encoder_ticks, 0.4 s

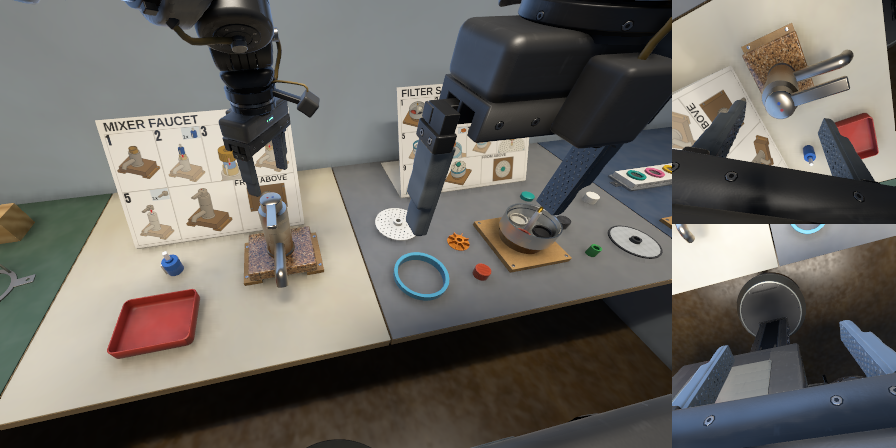R joints 155 31 -88 130 -72 65 -158, 268 -169 392, 0 0 -100, 0 -100 0, 110. L joints 134 -7 -131 78 -52 51 -129, 556 20 249, 0 0 -100, -81 58 0, 76. Torso joints 702. Base. Camera 130 -16 540, 69 -14 -71, -20 -98 0
3814,2404,1046,3531,1234,2785,251,110,3570,1969,560,2938,1455,2631,583,76,702,0,0,2048

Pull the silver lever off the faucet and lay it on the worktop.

3814,2403,1045,3530,1234,2785,250,110,3516,1988,638,2908,1329,2578,964,66,702,0,0,2048
